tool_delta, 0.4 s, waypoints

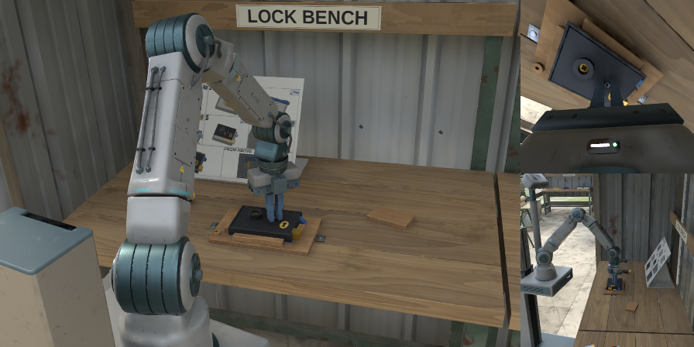R 2 703 1206, -1 100 0, 93 1 36, 10. Base. Camera 754, -2 44 90, 100 5 0

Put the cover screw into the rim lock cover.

R499501500500500476515 B500500500
